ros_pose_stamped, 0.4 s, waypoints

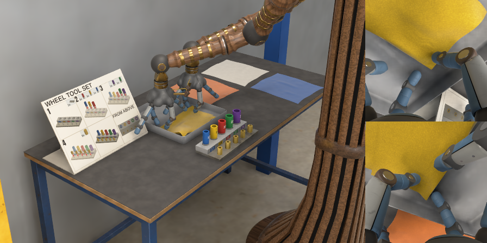R 621 107 26, 0 0 -100, 96 -28 0, 37, tips 0 -28 179, 145 0 158, 0 28 179, -146 0 158. L 625 314 25, 0 -1 -100, -100 9 0, 36, tips 0 28 179, 146 0 157, 0 -28 179, -146 0 158. Base. Camera -778 1902 1166, 56 -69 -47, -78 -63 0
right_pose: {position: {x: 0.6208, y: 0.1075, z: 0.0258}, orientation: {x: -0.799, y: -0.601, z: 0.001, w: 0.001}}
right_gripper: {position: 0.0368}
right_thumb: {thumb_x: 0.0000, thumb_y: -0.0281, thumb_z: 0.1792}
right_index: {index_x: 0.1452, index_y: 0.0001, index_z: 0.1580}
right_middle: {middle_x: 0.0002, middle_y: 0.0283, middle_z: 0.1791}
right_ring: {ring_x: -0.1460, ring_y: -0.0003, ring_z: 0.1576}
left_pose: {position: {x: 0.6251, y: 0.3143, z: 0.0254}, orientation: {x: 0.674, y: -0.738, z: 0.003, w: 0.001}}
left_gripper: {position: 0.0363}
left_thumb: {thumb_x: 0.0000, thumb_y: 0.0279, thumb_z: 0.1791}
left_index: {index_x: 0.1457, index_y: 0.0001, index_z: 0.1573}
left_middle: {middle_x: -0.0002, middle_y: -0.0280, middle_z: 0.1790}
left_ring: {ring_x: -0.1456, ring_y: -0.0001, ring_z: 0.1578}
base: {forward: 0.0000, left: 0.0000, turn_left: 0.000}

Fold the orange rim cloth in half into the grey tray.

right_pose: {position: {x: 0.6208, y: 0.1075, z: 0.0338}, orientation: {x: -0.798, y: -0.603, z: 0.001, w: -0.001}}
right_gripper: {position: 0.0367}
right_thumb: {thumb_x: 0.0000, thumb_y: -0.0275, thumb_z: 0.1791}
right_index: {index_x: 0.1456, index_y: 0.0001, index_z: 0.1577}
right_middle: {middle_x: 0.0002, middle_y: 0.0278, middle_z: 0.1790}
right_ring: {ring_x: -0.1454, ring_y: -0.0004, ring_z: 0.1581}
left_pose: {position: {x: 0.6251, y: 0.3143, z: 0.0314}, orientation: {x: 0.668, y: -0.744, z: 0.001, w: 0.001}}
left_gripper: {position: 0.0365}
left_thumb: {thumb_x: 0.0000, thumb_y: 0.0277, thumb_z: 0.1790}
left_index: {index_x: 0.1455, index_y: 0.0001, index_z: 0.1576}
left_middle: {middle_x: -0.0002, middle_y: -0.0282, middle_z: 0.1790}
left_ring: {ring_x: -0.1460, ring_y: -0.0001, ring_z: 0.1574}
base: {forward: -0.0004, left: 0.0003, turn_left: 0.000}
